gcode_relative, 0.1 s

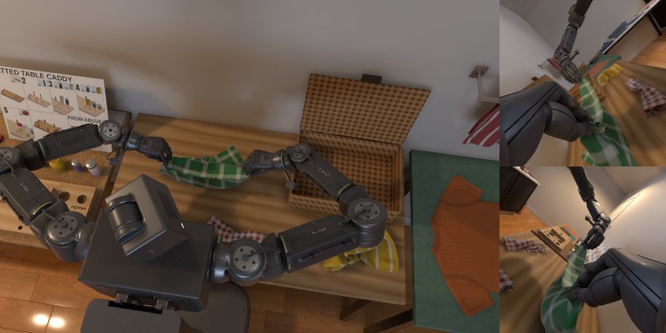R 420 -169 226, 0 41 -91, 1 91 41, 0, tips 13 32 105, 17 42 106, 7 41 106, -10 38 102, -23 40 92. L 420 103 226, 0 -41 -91, 1 91 -41, 0, tips 10 -32 105, 17 -40 105, 2 -41 106, -11 -38 102, -24 -40 92. Base. Camera -160 -248 1420, 45 6 -89, 14 -99 1

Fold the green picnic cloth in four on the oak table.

G4 P0
